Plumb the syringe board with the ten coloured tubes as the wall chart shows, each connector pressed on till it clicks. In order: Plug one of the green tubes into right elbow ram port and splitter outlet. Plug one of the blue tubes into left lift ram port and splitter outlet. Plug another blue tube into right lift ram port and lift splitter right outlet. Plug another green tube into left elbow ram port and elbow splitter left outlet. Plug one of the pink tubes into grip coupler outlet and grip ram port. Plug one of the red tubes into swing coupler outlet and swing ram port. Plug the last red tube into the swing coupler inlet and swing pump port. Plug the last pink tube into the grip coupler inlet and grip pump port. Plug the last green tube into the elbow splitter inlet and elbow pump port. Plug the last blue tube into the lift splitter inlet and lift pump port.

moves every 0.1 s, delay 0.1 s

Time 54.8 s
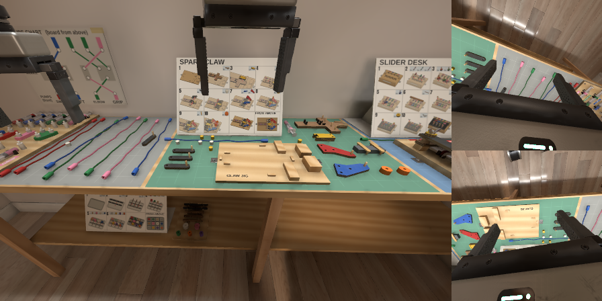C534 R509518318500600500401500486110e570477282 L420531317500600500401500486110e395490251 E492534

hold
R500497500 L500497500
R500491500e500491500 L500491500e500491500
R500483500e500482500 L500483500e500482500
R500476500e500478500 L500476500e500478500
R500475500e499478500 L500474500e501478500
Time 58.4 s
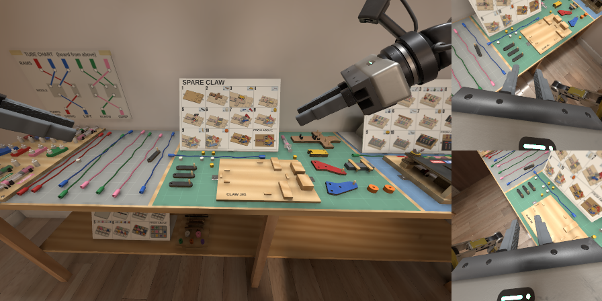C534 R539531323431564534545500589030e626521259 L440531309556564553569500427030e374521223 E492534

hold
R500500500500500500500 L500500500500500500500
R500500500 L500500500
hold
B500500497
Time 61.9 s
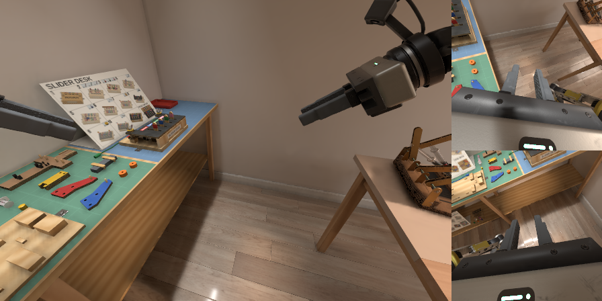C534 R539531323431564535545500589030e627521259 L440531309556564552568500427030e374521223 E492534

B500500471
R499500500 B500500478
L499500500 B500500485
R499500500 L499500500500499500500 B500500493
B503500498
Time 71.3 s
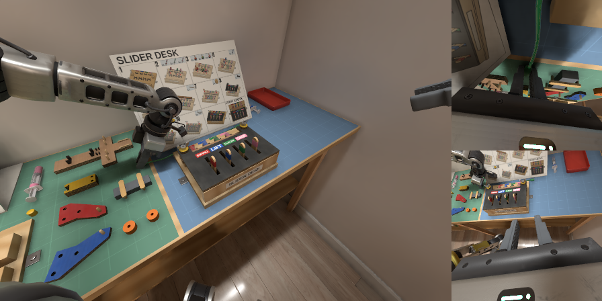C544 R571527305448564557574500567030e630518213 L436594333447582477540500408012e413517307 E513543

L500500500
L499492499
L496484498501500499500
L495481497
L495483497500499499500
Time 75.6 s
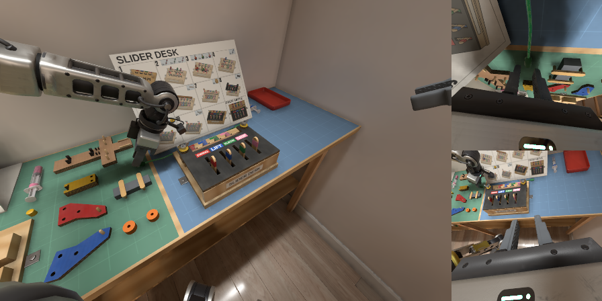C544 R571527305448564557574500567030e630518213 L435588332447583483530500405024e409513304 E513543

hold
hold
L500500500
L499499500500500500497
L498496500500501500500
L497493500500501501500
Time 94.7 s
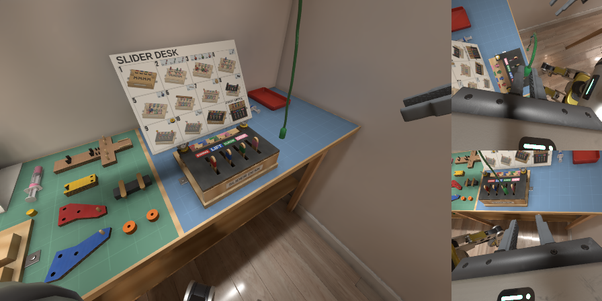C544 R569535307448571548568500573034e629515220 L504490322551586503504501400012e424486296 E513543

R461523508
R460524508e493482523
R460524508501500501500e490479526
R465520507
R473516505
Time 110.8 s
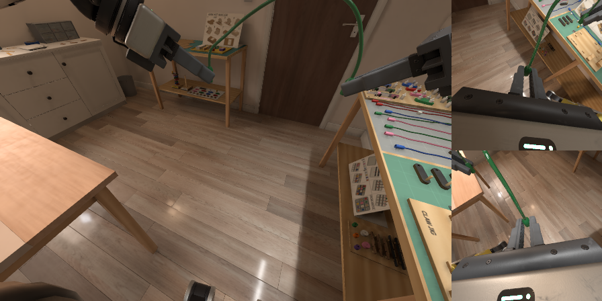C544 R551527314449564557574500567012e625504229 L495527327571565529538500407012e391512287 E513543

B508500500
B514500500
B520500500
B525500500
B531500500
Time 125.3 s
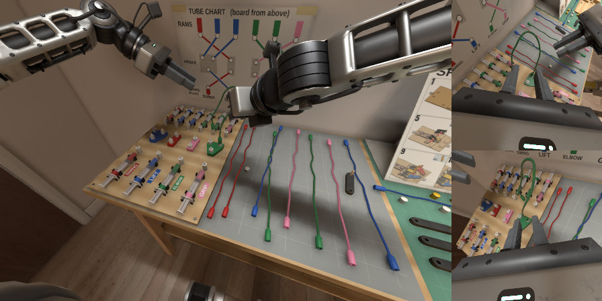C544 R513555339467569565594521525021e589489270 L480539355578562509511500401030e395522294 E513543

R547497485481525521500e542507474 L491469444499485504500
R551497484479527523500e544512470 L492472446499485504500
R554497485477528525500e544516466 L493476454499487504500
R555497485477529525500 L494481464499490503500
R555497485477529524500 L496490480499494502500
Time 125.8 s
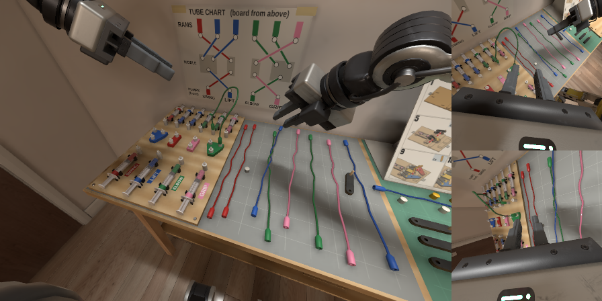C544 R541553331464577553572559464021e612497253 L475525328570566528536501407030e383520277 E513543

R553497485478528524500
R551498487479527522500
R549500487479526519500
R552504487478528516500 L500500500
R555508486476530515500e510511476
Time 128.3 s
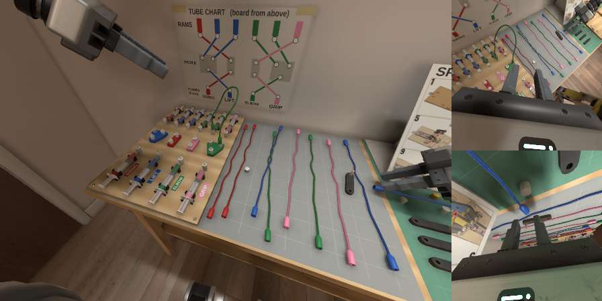C544 R604590312446577533448500415027e631528224 L475524327568567528538501407030e383520277 E513543

R500512500501500501500
R500508500
R500506500
R500504500
hold
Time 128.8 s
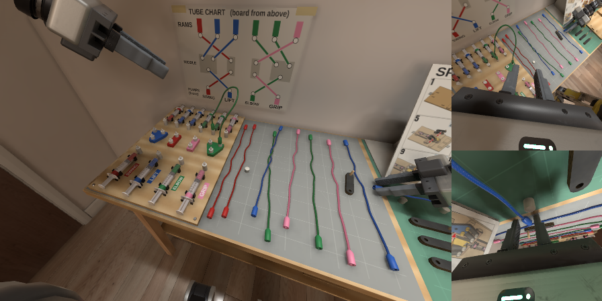C544 R604594313445576534448500415027e631529225 L475524327568567529538501407030e383520277 E513543

hold
R500503500500500500473
hold
hold
hold
hold
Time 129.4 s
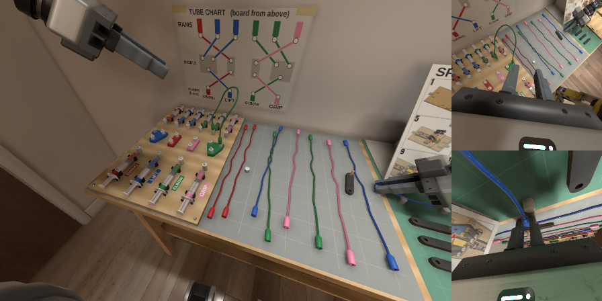C544 R604594312445576534448500415012e631530225 L475524327568567528538501407030e383520277 E513543

hold
R500493500
R500484500
R499474501
R500469500499498498500
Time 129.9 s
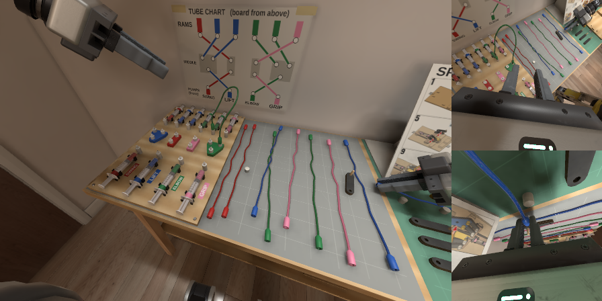C544 R604589312445576534448500415012e631528223 L475524327568567528538501407030e383520277 E513543

R507462497495493492500
R516457494492488485500e497479513
R522455492491487482500
R527456490492490483500
R531458489493493485500
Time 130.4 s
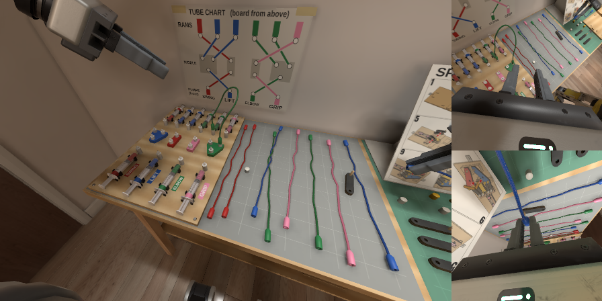C544 R611567310459589518462501408012e630519228 L475524327568567528538501407030e383520277 E513543

R533460489494496486500
R535465489495497486500
R538470487495498487500
R542475486495499487500e495485504
R546479485495500487500e495486503
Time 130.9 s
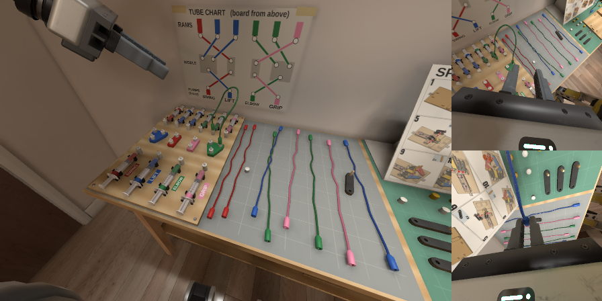C544 R630548303481598507468500405012e627512231 L475524327568567528538501407030e383520277 E513543

R548476485495500486500e494486505
R549468484494499483500
R548449484493499479500
R545431486492500475500
R532424490490500471500
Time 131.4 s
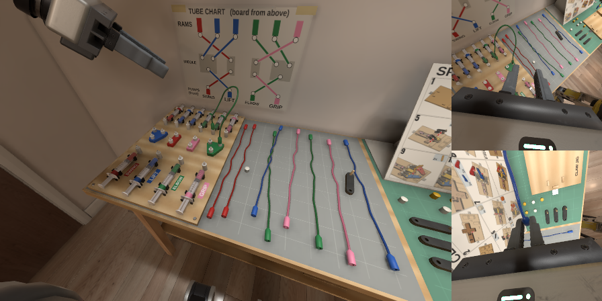C544 R656527295512599496468500405012e621499237 L475524327568567529538501407030e383520277 E513543

R518427495489500469500
R507446498492499478500
R502468499496498490500
R500487499497496496500
R496496499496493498500
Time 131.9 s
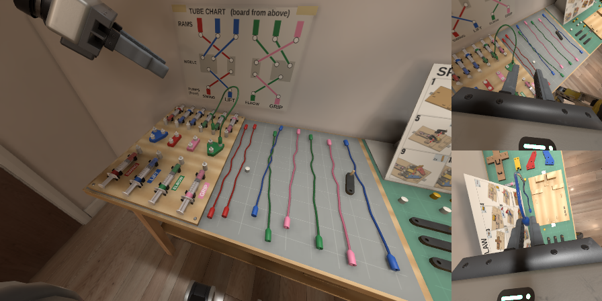C544 R662499292546587485470499405012e612488244 L475524327568567528538501407030e383520277 E513543

R492500498494489500500
R487500498494486502500e503496486
R482501498493483503500e501493483
R476500497492480504500e499491483
R471500497491477507500e497490484
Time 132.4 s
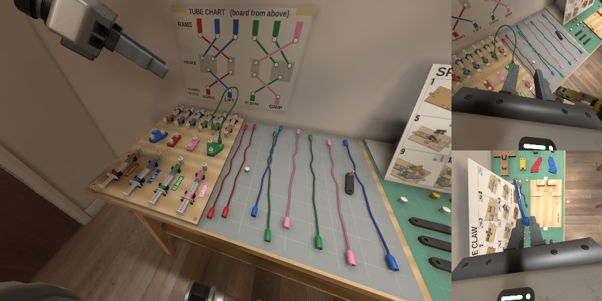C544 R655499291549586487495488401012e613486236 L475524327568567528537501407030e383520277 E513543

R467500497490474509500e495489485
R464500498490472510500e494489487
R461499499490470512500e492489490
R459499501490469513500e491489492
R459500502492469512500e493491494 L501500500500500500504
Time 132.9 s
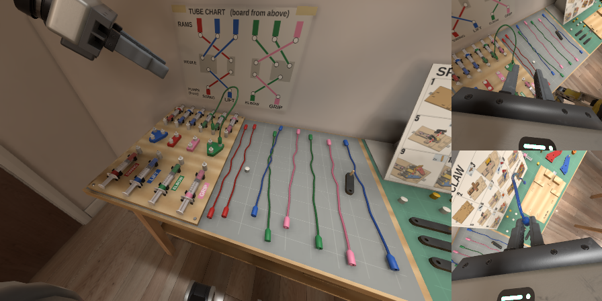C544 R636499290537593493548474416012e609480229 L475524327568567528537501407030e383520277 E513543

R461500503493469511500e495494495 L504502499
R463500503494468511500e497496498 L508503498499501500500
R464500505495468511500e498499500 L512504498
R465500506497468511500e500501502 L514505499500501500500
R466501507498467510500 L515505498500502501500
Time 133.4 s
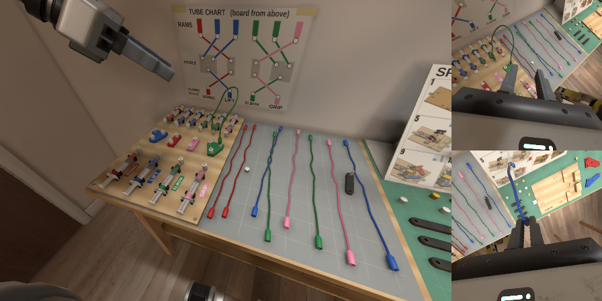C544 R615499292520598499591481463012e607478228 L479526326569567527537500407034e385519279 E513543

R466502508499467510500 L515505497
R467502509501466509500 L517506497500501501500
R467502511502466509500 L517506498499501501500
R467503512503466508500 L517506498499502501500
R467504513504466508500 L518507498
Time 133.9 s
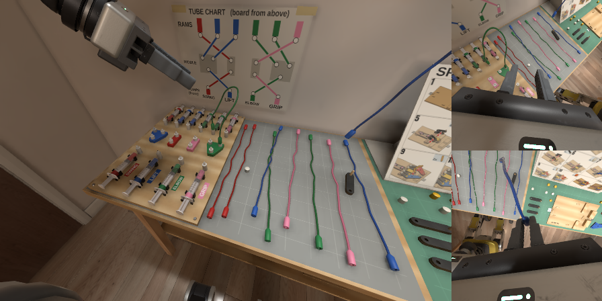C544 R597500297501600506597498526012e609481232 L488528325568569525534500406034e389516285 E513543

R468503514505467508500 L518506497500502500500
R470502514506469507500 L517506497
R472501514506471506500e498502510 L516506498499501501500
R475501513506474506500e497501510 L515506498499501501500
R479500512505478505500e498502510 L514505498500501500500e509493507
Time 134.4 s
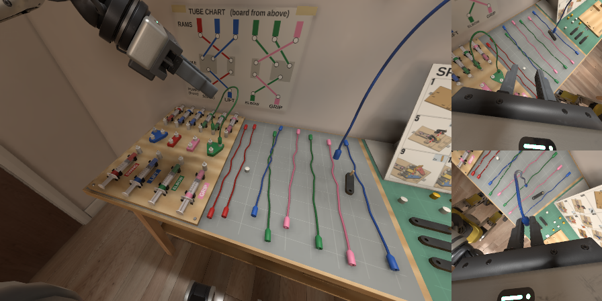C544 R580501305483598511566503576012e609483239 L497532323568570522531500405034e394513291 E513543

R483500510505481504500e499503510 L513504497500502500500
R485500508504484504500 L511503498
R488501507503487503500 L509503499
R493501505502493502500
L501501499
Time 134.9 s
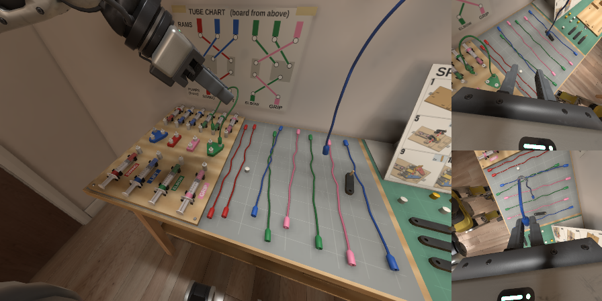C544 R572502309473595511539500592012e608484243 L503534322568570521530500404034e398511293 E513543

R500499500500500500500 L500500499500500501500
L500500500
R500500500
hold
hold
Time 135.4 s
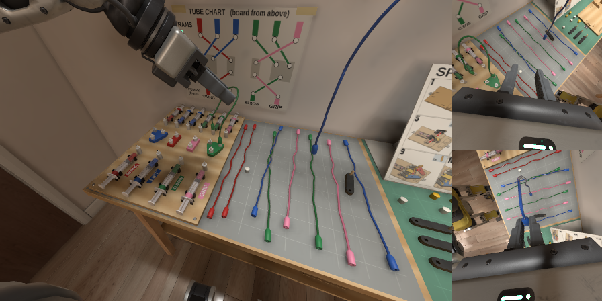C544 R572502310472595511539500592012e608484244 L503534322567571521530500404034e398511294 E513543

hold
hold
hold
hold
hold
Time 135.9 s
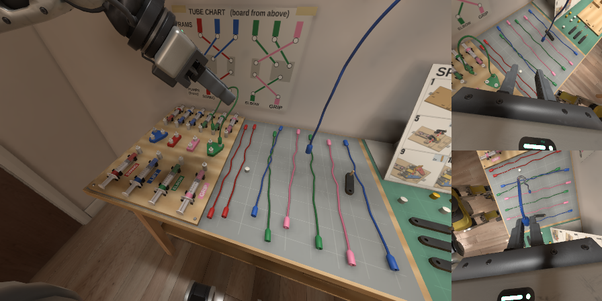C544 R572502310472595511539500592012e608484244 L503534322568571521530500404034e398511294 E513543

hold
hold
hold
hold
hold
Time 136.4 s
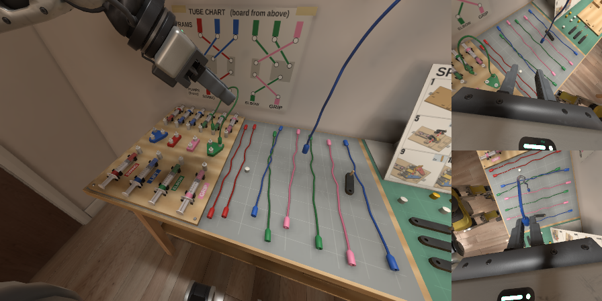C544 R572502310472595511539500592012e608484244 L503534322568571521530500404034e398511294 E513543

hold
hold
hold
hold
hold
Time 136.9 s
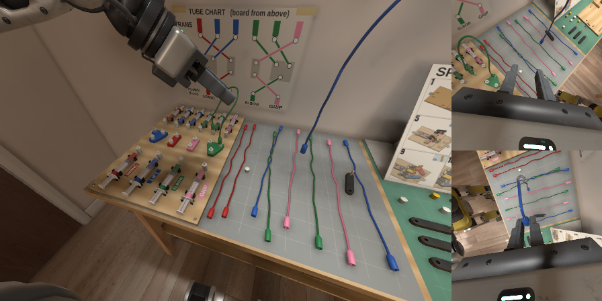C544 R572502310472595511539500592012e608484244 L503534322568571521530500404034e398511294 E513543

hold
hold
hold
hold
hold
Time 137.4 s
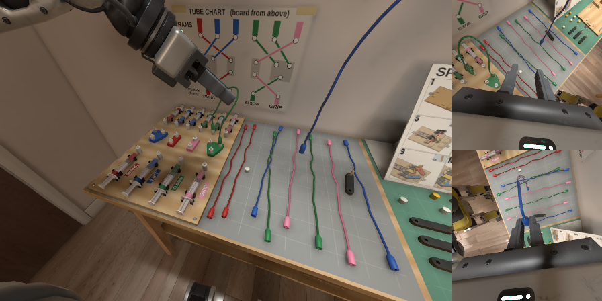C544 R572502310472595511539500592012e608484244 L503534322568571521530500404034e398511294 E513543

hold
hold
hold
hold
hold
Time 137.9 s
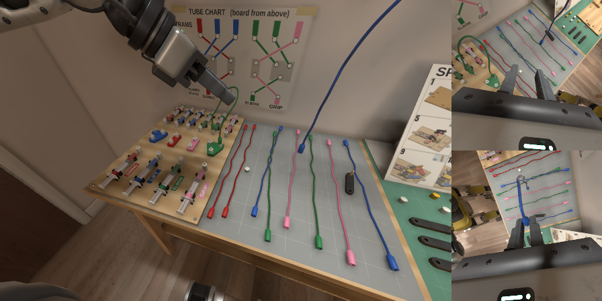C544 R572502310472595511539500592012e608484244 L503534322568571521530500404034e398511294 E513543

hold
hold
hold
hold
hold
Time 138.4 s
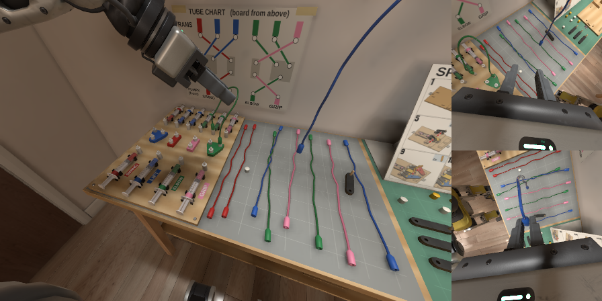C544 R572502310472595511539500592012e608484244 L503534322568571521530500404034e398511294 E513543

hold
hold
hold
L510509499500500499500
L521519499501500498500
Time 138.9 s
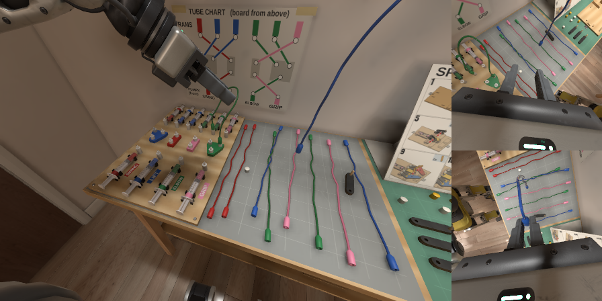C544 R572502310472595511539500592012e608484244 L505535322568570521530500404034e399511295 E513543

L530527498501500498500
L534530498501500497500
L536532497502500497500
L537533497502500497500e530503521
L536532497501500497500e532505520
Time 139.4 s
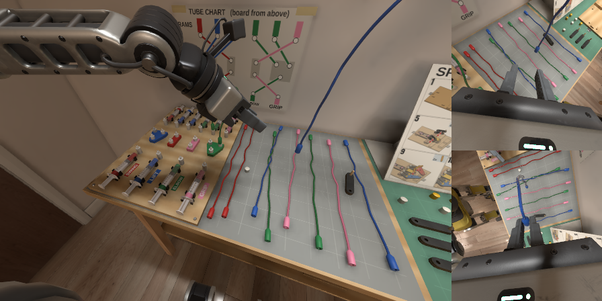C544 R572502310472595511539500592012e608484244 L523552321571567522529501404034e412512305 E513543

L533530498501500497500e531511519
L529526498501500497500e527514516
L523520499501500498500e522513512
L513511499501500499500e512510507
Le503503502
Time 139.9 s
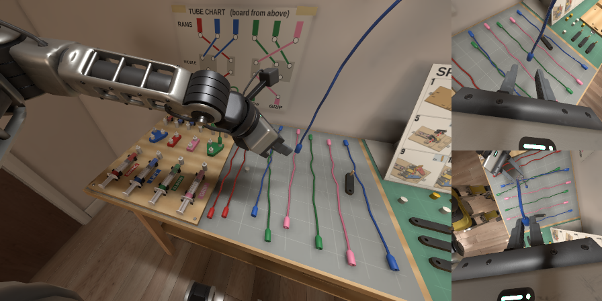C544 R572502310472595511539500592012e608484244 L537564320574564523529501404034e425518313 E513543

hold
hold
hold
L509504502500499499496
L517508504501499498500
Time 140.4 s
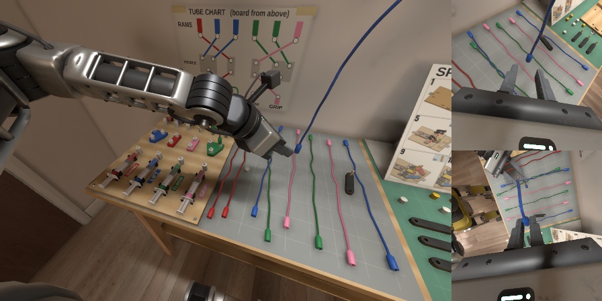C544 R572502310472595511539500592012e608484244 L538565320574563524530501405034e427519313 E513543

L518509504
L514506504
L511504503
L509503503
L505502502
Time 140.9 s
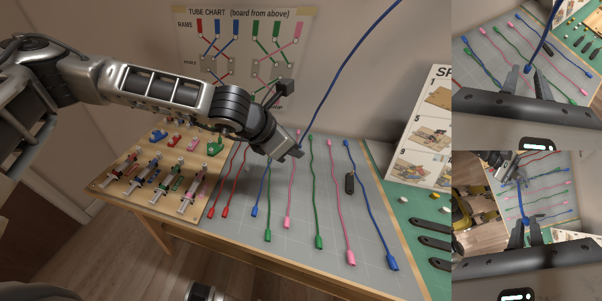C544 R572502310472595511539500592012e608484244 L546568322575562524530501405030e434522316 E513543

hold
L500500500
L500500500500500500470
hold
hold
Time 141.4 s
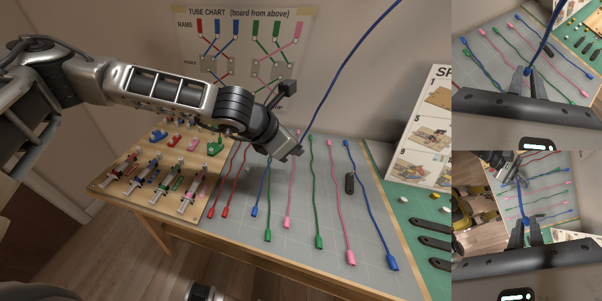C544 R572502310472595511539500592012e608484244 L546568322575562524530501405012e434522316 E513543

hold
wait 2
R495506501502503503500 L488490501e487490496
R489513502505506507500 L474479503500499500500e474480490
R485518502507508509500 L464471503499498501500e464478485
R484520503508510511500 L460468503499498501500e460482481
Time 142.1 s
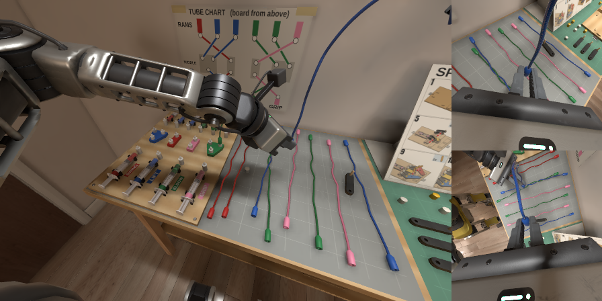C544 R568506311466592520546498589012e613487240 L537560323574562525532501405012e424516312 E513543

R482522504508511512500 L456464504499498501500e456484476
R481523504509511513500 L453462505e455489472
R481524504509511513500 L453462505499498501500e456493470
R481523504509511513500 L453463504
R482522504508511512500 L456465504500498501500
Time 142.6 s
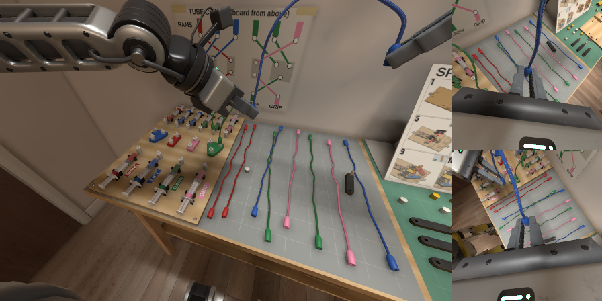C544 R558519313453577542564497577012e622498231 L512541326572563527535500406012e401511297 E513543

R483520504508510511500 L459467504500498501500
R486517503507508509500 L465472504499499501500
R489513502505506507500 L473478503499499501500
R494507502502503504500 L485487502
R498502501501501502500
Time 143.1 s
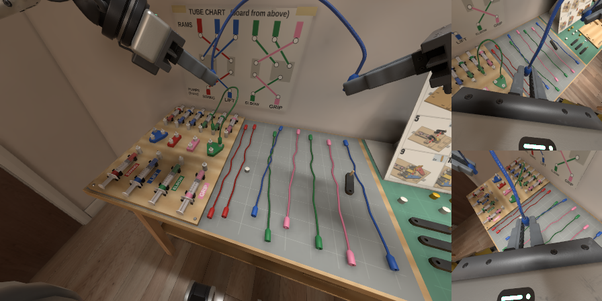C544 R551527314449565557574500567012e625503228 L495527327571564529537500407012e392513288 E513543

hold
hold
B500500501
L499500500 B500500510
B500500526
B500500543
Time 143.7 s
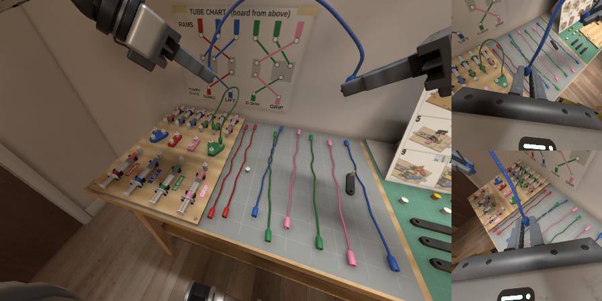C544 R551527315448564557574500567012e624503230 L495527327571565529538500407012e390513286 E513543

L499500500 B500500556
R499500500 L499500500 B500500562
B500500561
B500500554
B500500541
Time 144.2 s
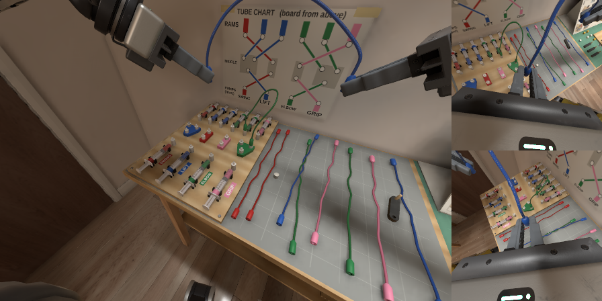C544 R551527315448564557574500567012e625503230 L495527327571564529538500407012e390514285 E513543

B500500524
R501500500 L501500500
R502500499 L502500500
hold
R500500500
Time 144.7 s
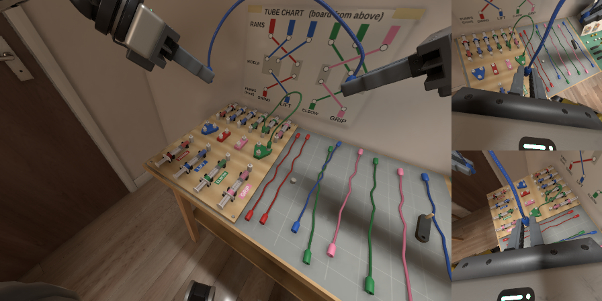C544 R551527314448564557574500567012e625503228 L495527327571565529537500407012e392513288 E513543

hold
hold
hold
R491500516500504500500 L498500509500502500500
R481500533499509499500 L496500519500504500500
